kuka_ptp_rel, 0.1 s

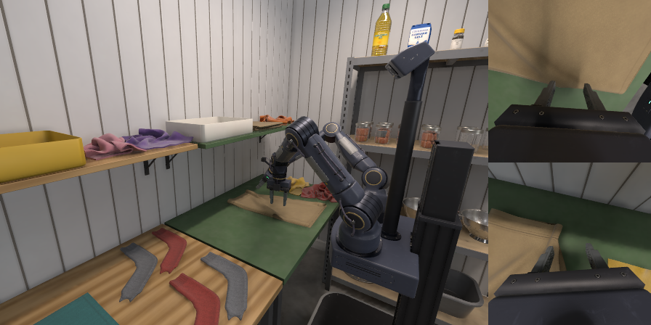R joints 8 50 25 87 -90 33 53, 672 -131 71, 64 4 -77, 25 -96 15, 62. L joints -11 40 18 98 -35 58 -31, 451 53 80, -1 0 -100, -98 -19 1, 56. Torso joints 442. Base. Camera -29 1035 585, 56 -79 -27, -82 -58 1

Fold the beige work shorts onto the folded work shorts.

R: PTP_REL {A1 0.64, A2 -0.96, A3 0.96, A4 1.20, A5 2.57, A6 1.01, A7 -4.86}
L: PTP_REL {A1 -0.20, A2 0.30, A3 -0.14, A4 -0.08, A5 -0.56, A6 -0.35, A7 -0.23}
